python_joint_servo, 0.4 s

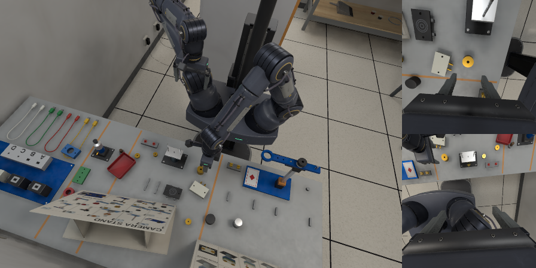R joints -40 -31 4 125 -13 100 42, 156 -202 353, 0 0 -100, 0 -100 0, 110. L joints -59 51 -24 106 5 39 -54, 358 -51 101, 0 1 -100, -100 -1 0, 58. Torso joints 520. Base. Camera 778 -17 1002, -52 -10 -85, -29 95 7
right.servo_j([-0.691, -0.547, 0.063, 2.182, -0.228, 1.738, 0.728])
right.gripper.move(0.110)
left.servo_j([-1.023, 0.894, -0.427, 1.851, 0.093, 0.685, -0.934])
left.gripper.move(0.058)
torso.move(0.520)
base.move(0.000, 0.000, 0.000)

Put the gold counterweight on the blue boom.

right.servo_j([-0.691, -0.547, 0.063, 2.182, -0.227, 1.738, 0.728])
left.servo_j([-1.009, 0.981, -0.391, 1.775, 0.110, 0.673, -0.920])
